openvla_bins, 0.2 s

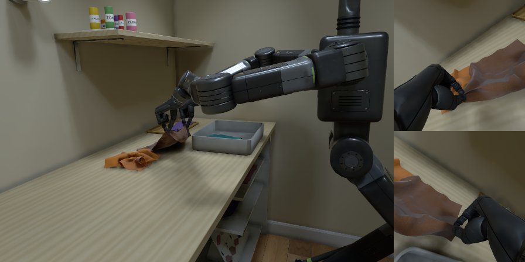R -53 -31 1362, -8 98 19, -89 -16 43, 0, tips 15 37 125, 17 51 125, 6 45 63, -10 43 56, -22 42 51. L -118 -9 1152, -2 94 34, 93 14 -34, 0, tips 16 -41 125, 16 -55 126, 7 -45 63, -10 -43 56, -22 -42 51. Base. Camera 1191, -2 -97 -24

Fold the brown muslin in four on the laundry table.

132 108 120 132 124 133 0 128 128 128 128 128 128 128 128 128 128 128 128 128 128 128 129 109 119 129 126 135 0 128 128 128 128 128 128 128 128 128 128 128 128 128 128 128 128 128 128
